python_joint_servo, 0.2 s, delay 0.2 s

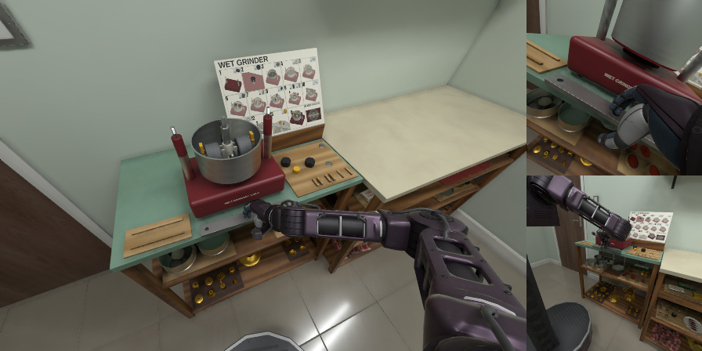R joints 53 44 -85 116 19 -49 80, 462 -19 844, 5 35 -94, 96 25 15, 43, tips 13 11 104, 20 66 105, 5 66 105, -8 33 55, -18 33 50. Torso joints 672. Base. Head -8 46. Camera 131 -14 1394, 69 -9 -72, -14 -99 0
arm.servo_j([0.927, 0.761, -1.483, 2.024, 0.325, -0.847, 1.400])
arm.gripper.move(0.043)
arm.move_thumb(0.013, 0.011, 0.104)
arm.move_index(0.020, 0.066, 0.105)
arm.move_middle(0.005, 0.066, 0.105)
arm.move_ring(-0.008, 0.033, 0.055)
arm.move_little(-0.018, 0.033, 0.050)
torso.move(0.672)
base.move(0.000, 0.000, 0.000)
head.move(-0.138, 0.803)

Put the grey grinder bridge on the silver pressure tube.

arm.servo_j([1.015, 0.624, -1.526, 1.969, 0.312, -1.118, 1.320])
arm.gripper.move(0.044)
arm.move_thumb(0.013, 0.011, 0.105)
arm.move_index(0.020, 0.068, 0.105)
arm.move_middle(0.005, 0.067, 0.105)
arm.move_little(-0.017, 0.033, 0.050)
